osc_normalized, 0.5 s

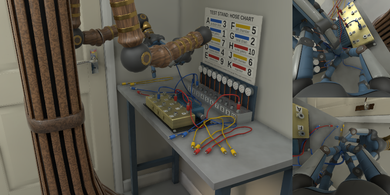R 489 163 1066, -21 80 -56, 59 56 58, 14, tips 0 -15 180, 17 0 180, 0 18 180, -18 0 179. L 483 185 1041, 18 -68 -71, -97 -25 0, 0, tips 0 9 162, 123 0 175, 0 -10 163, -128 0 172. Camera -202 -1204 1485, 35 86 -38, 92 -39 -3

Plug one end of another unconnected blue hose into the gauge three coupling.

[0.000, 0.000, 0.000, 0.000, 0.000, 0.000, 1.00, 0.000, 0.157, -0.090, -0.201, 0.003, -0.146, 0.000, -0.198, -0.141, 0.200, 0.002, -0.139, 0.000, 0.000, 0.000, 0.000, 0.000, 0.000, 1.00, 0.000, -0.005, -0.006, 0.005, 0.000, -0.003, 0.006, -0.001, 0.001, 0.000, 0.000, 0.000]
